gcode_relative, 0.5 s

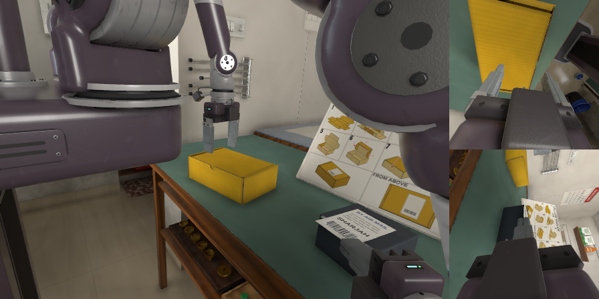R 334 -339 79, 53 84 -11, 5 10 99, 0. L 368 81 129, 0 0 -100, -98 -18 0, 82. Base. Camera -12 -483 328, 55 78 -30, 83 -56 4

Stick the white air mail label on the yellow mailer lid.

T1 G91 G1 X-0.7 Y0.4 Z45.0
T2 G91 G1 X0.5 Y0.1 Z-0.2
